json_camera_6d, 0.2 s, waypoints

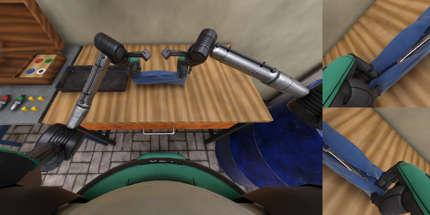R 93 -149 520, 0 55 83, -10 -83 55, 0, tips 14 46 121, 19 59 125, 4 58 124, -13 53 122, -28 56 109. L -122 -150 530, -2 56 83, -14 82 -56, 0, tips 15 -47 121, 23 -58 125, 5 -57 124, -12 -54 122, -28 -56 109. Base. Head 0 54. Camera 1285, 0 -48 -88
{"right": {"position": [0.093, -0.149, 0.520], "rotation": [-0.995, 0.085, -0.051, -0.099, -0.829, 0.550], "gripper": 0.000, "thumb": [0.014, 0.046, 0.121], "index": [0.019, 0.059, 0.125], "middle": [0.004, 0.058, 0.124], "ring": [-0.013, 0.053, 0.122], "little": [-0.028, 0.056, 0.109]}, "left": {"position": [-0.122, -0.150, 0.530], "rotation": [0.990, 0.127, -0.068, -0.143, 0.819, -0.556], "gripper": 0.000, "thumb": [0.015, -0.047, 0.121], "index": [0.023, -0.058, 0.125], "middle": [0.005, -0.057, 0.124], "ring": [-0.012, -0.054, 0.122], "little": [-0.028, -0.056, 0.109]}, "base": [0.000, 0.000, 0.000], "head": [-0.001, 0.951]}

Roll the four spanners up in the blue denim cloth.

{"right": {"position": [0.094, -0.159, 0.521], "rotation": [-0.995, 0.084, -0.051, -0.098, -0.827, 0.554], "gripper": 0.000, "thumb": [0.019, 0.070, 0.108], "index": [0.019, 0.040, 0.117], "middle": [0.005, 0.051, 0.121], "ring": [-0.013, 0.053, 0.122], "little": [-0.028, 0.056, 0.109]}, "left": {"position": [-0.121, -0.157, 0.533], "rotation": [0.990, 0.126, -0.068, -0.143, 0.816, -0.560], "gripper": 0.000, "thumb": [0.019, -0.069, 0.109], "index": [0.020, -0.041, 0.118], "middle": [0.005, -0.051, 0.121], "ring": [-0.012, -0.054, 0.122], "little": [-0.027, -0.057, 0.109]}, "base": [0.000, 0.000, 0.000], "head": [-0.001, 0.950]}
